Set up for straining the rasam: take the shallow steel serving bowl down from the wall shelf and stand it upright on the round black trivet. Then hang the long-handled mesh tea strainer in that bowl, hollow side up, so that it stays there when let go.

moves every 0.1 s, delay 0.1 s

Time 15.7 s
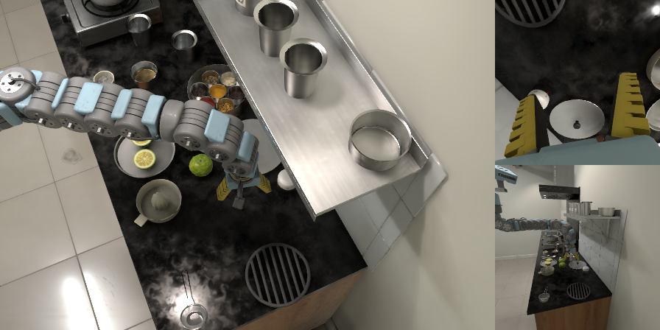C562 R491800394502600504402503483092e435724404

hold
B500495500
B500482500
B500466500
B500455500
B499453500
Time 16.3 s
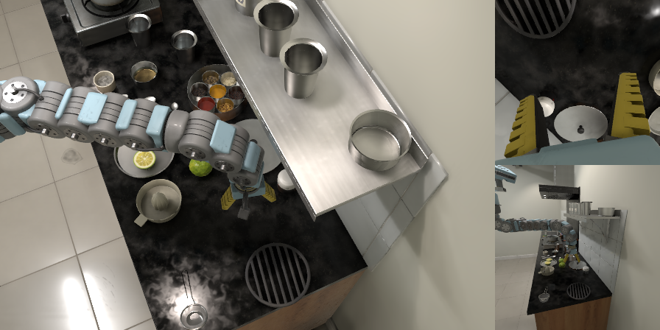C562 R496800385502600503402503483092e438724398

B499460500
B500473500
hold
hold
hold
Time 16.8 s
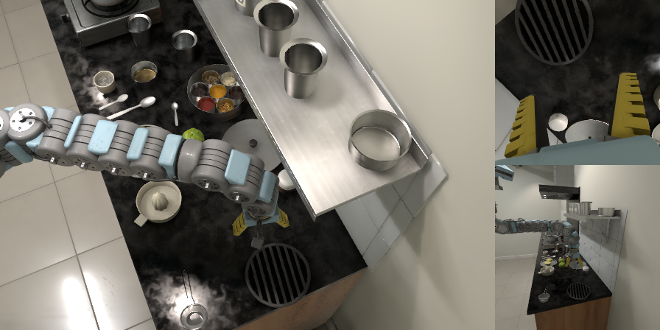C562 R502800371502600504402503483092e446724381

hold
hold
hold
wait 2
R500501500
Re501497499
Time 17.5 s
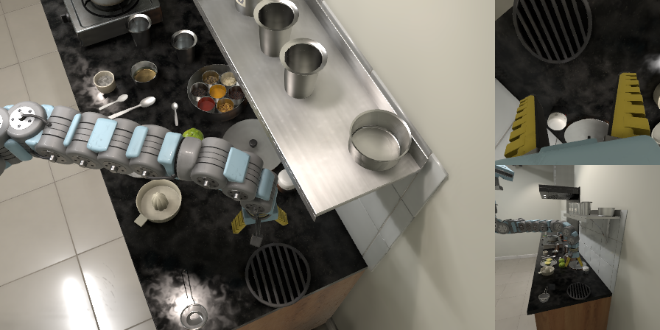C562 R502800371502600504402503483092e446724382

hold
Re501495499
hold
Re501493499
Re502491498
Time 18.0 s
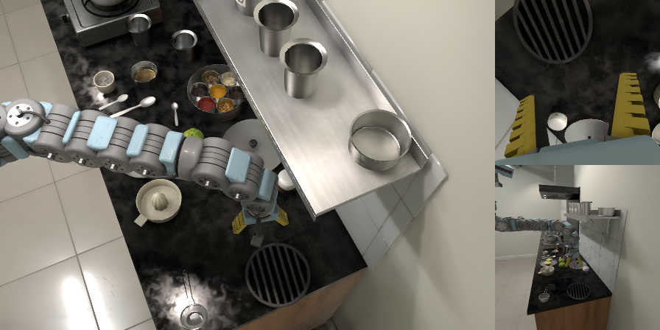C562 R502800371502600503402503483092e446722381

Re501492499
Re501493498
Re502492497
Re502492497
Re501494498
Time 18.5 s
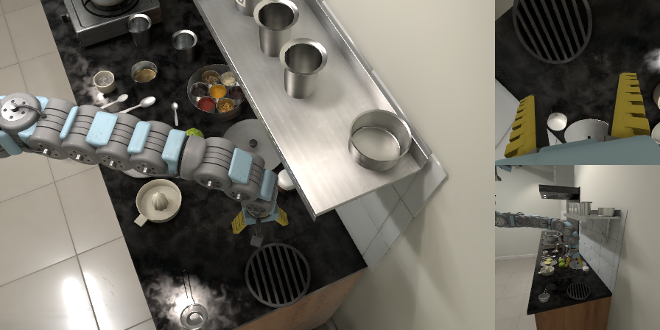C562 R502800371502600503402502483092e447718380

Re501494497
Re501493497
Re501494497
Re500496497
Re500497497
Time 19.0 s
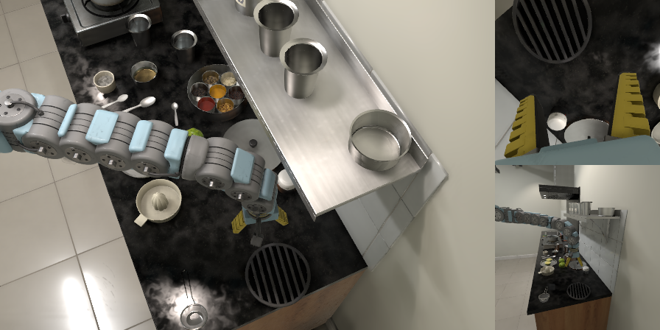C562 R502800371502600503402502483092e448715378

Re500497496
Re499497496
Re499499496
Re499500496
Re499499496
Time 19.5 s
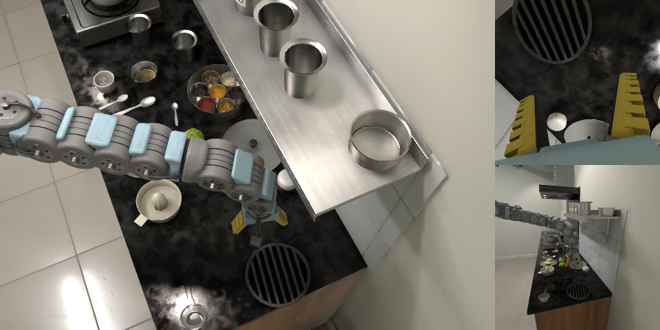C562 R502800371502600503402502483092e448714376

R501498500e500498496
Re500497496
hold
Re500499498
hold
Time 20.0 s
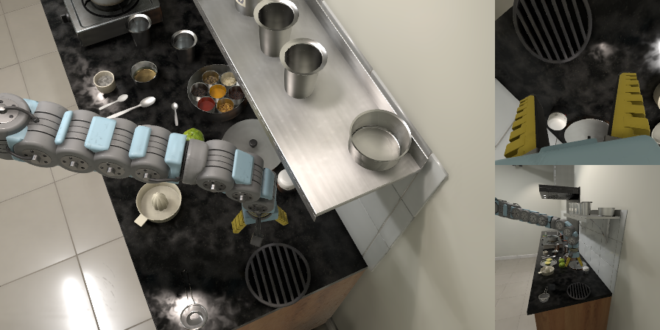C562 R502800372502600503402503483092e448713374

hold
hold
hold
R499494499499497499500
R498488498499495498500
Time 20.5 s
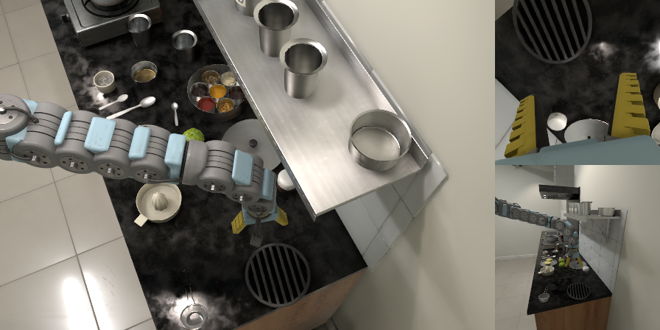C562 R502799371502600503402503482092e448713374

R497485499498493497495
R495482496497491497500
R494480497497490496500
R495476495496489495497
R495470494495487494500
